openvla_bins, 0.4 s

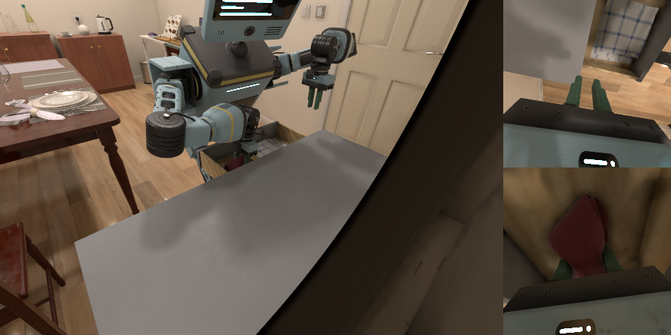R -42 -2 914, -13 86 50, 67 45 -60, 46. L 245 -247 917, -2 81 58, -65 -45 61, 20. Base. Camera 1253, 2 -81 -58

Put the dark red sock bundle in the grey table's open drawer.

129 125 125 128 128 128 241 128 128 128 128 128 128 47 128 128 128
